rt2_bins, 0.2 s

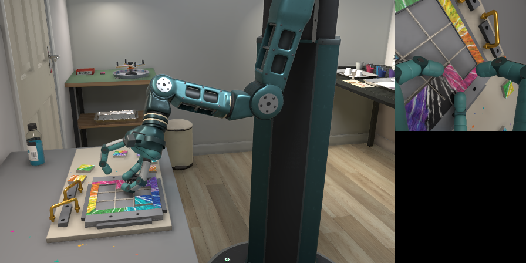R 352 -370 748, 30 -54 -78, -61 -74 28, 49, tips 0 -34 138, 28 16 138, -29 17 138. Base. Camera 1083 68 1150, -90 -29 -32, -30 95 -1

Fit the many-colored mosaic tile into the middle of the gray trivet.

0 125 127 138 126 132 131 169 128 128 128 128 128 128 128 128 128 128 128 128
